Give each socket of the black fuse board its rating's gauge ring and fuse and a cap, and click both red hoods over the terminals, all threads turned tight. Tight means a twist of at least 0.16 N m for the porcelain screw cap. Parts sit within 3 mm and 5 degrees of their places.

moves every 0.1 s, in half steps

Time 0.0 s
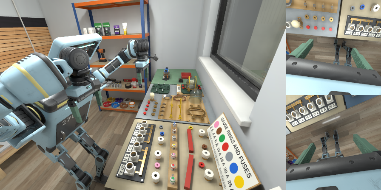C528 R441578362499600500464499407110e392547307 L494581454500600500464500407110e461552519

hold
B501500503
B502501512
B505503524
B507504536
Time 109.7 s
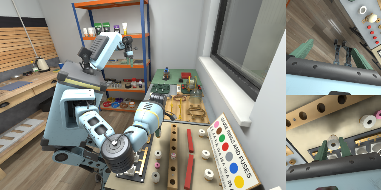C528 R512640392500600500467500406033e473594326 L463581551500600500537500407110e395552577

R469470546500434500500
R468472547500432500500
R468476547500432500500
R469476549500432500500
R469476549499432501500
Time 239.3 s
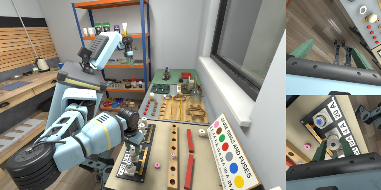C528 R478640362499600500410499543042e425579307 L463581551500600500537500407110e395552577

R500500500500386500500
R500500500500386500500
R500500500500388500500e499506499
R500500500500388500500
R501500499500388500500
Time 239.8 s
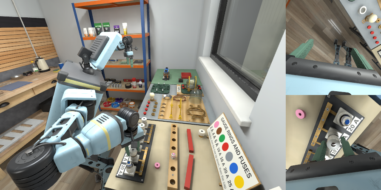C528 R478640362499600500412500452042e424581307 L463581551500600500537500407110e395552577

R500500500500388500500e499502499
R500500500500386500500
R500500500500402500460e503510500
R500500500500480500460
R500500500500564500465
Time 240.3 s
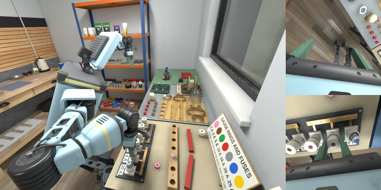C528 R478640362499600500480500402033e424582307 L463581551500600500537500407110e395552577

R500500500500604500500
R500500500500612500500e500498500
R500500500500614500500
R500500500500614500500
R500500500500612500500e500500500
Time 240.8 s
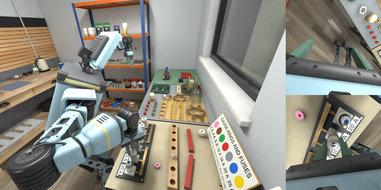C528 R478640362499600500407500464033e424580307 L463581551500600500537500407110e395552577

R500500500500614500500
R500500500500614500500
R500500500500614500500
R500500500500612500500e500500500
R500500500500612500500
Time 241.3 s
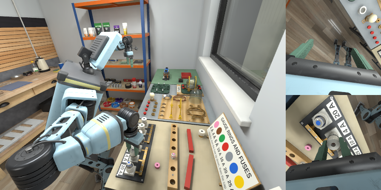C528 R478640362499600500416500555033e424580307 L463581551500600500537500407110e395552577

R500500500500612500500
R500500500500614500500e500498500
R500500500500614500500
R500500500500612500500
R500500500500612500500e500496500
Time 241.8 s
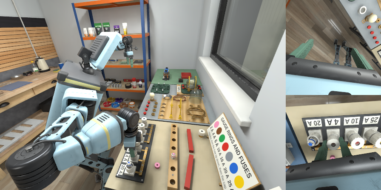C528 R478640362499600500515500599033e424578307 L463581551500600500537500407110e395552577

R500500500500614500500
R500500500500614500500
R500500500500614500500e500500500
R500500500500614500500
R500500500500616500500
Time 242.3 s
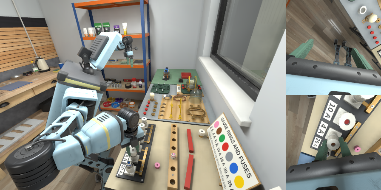C528 R478641362499600500593501537033e424578307 L463581551500600500537500407110e395552577

R500500500500616500500e501498501
R500500500500610500500
R500500500500570500500
R500500500500530500500
hold
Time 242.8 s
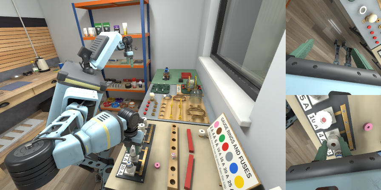C528 R478641362499600500594501467033e424577308 L463581551500600500537500407110e395552577

hold
R500500500500502500511
hold
hold
hold
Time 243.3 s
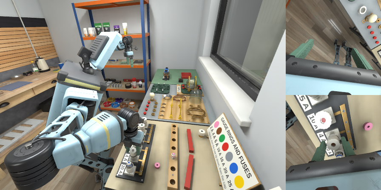C528 R478641362499600500594501466044e424577308 L463581551500600500537500407110e395552577

hold
hold
R500486500
R501470501500500500503
R510458505500494500500
R522454509500482500500
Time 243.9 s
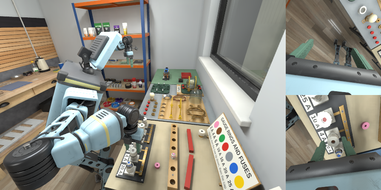C528 R479635363499600500595501468047e425577308 L463581551500600500537500407110e395552577

R546464514500456500500
R567480522500428500500e583534509
R578494528500406500500e596540517
R580500529500392500500e593538523
R578502528500388500500
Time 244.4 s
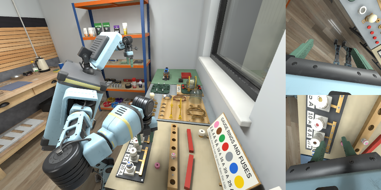C528 R496630369499600500593501536047e446585311 L463581551500600500537500407110e395552577

R577504529499386499500
R577504529499388499500
R577504526501390499500
R577504526501392499500
R576502528499392499500e564520544
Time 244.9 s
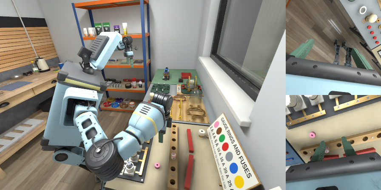C528 R517631376499600500517500599047e466594321 L463581551500600500537500407110e395552577

R573502528499394499500e557518546
R571502526500394497500e552518547
R571506526500396500500e548516548
R571504526500396500500e549496550
R571502526501398499500e545480548
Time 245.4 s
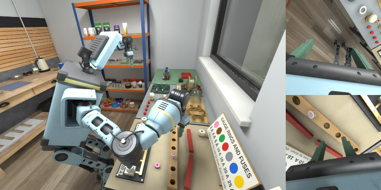C528 R537632384498600500428499569047e481597335 L463581551500600500537500407110e395552577

R570502525500400497500e540484548
R569502523500400497500e537486551
R569504523499402499500e538480555
R569502523500404500500e538480561
R566502523501406499500
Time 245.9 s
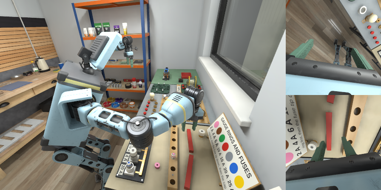C528 R555632390499600499401499485047e492592349 L463582551500600500537500407110e395552577

R563502523501408499500
R562508522499410499500
R562516522499418499500
R559524522499428499500
R542530515501452499500
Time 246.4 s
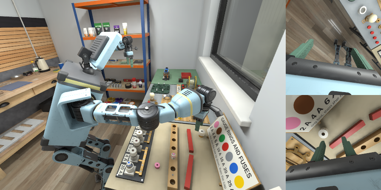C528 R572635396499600499440499420047e500590371 L463581551500600500537500407110e395552577

R522530509501474499500
R508520500
R503508500499496499500
hold
hold
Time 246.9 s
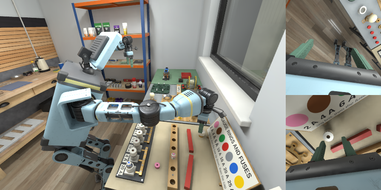C528 R575640397500600500450499413047e501591376 L463581551500600500537500407110e395552577

hold
B505501500
B512502500
B514502500
hold
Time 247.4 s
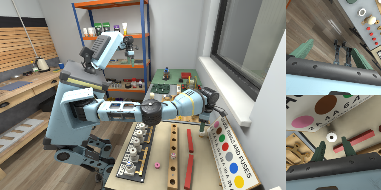C528 R578640399500600499450499413047e504591377 L467581553500600500537500407110e398552578

hold
hold
hold
hold
hold
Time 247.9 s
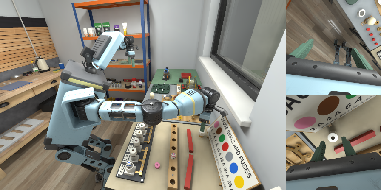C528 R578640399500600499450499413047e504591378 L467581553500600500537500407110e398552579

hold
R499498499
hold
hold
R501506501
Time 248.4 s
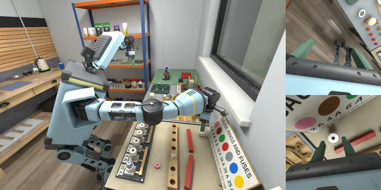C528 R578640399500600499450499413047e504591378 L467581553500600500537500407110e398552579

R500512500
R500514500
R500514500
hold
hold
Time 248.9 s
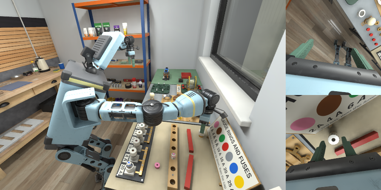C528 R578643400500600499450499413047e504593378 L467581553500600500537500407110e398552579

hold
R500512500
R500524500
R500530500
R500526500500502500500
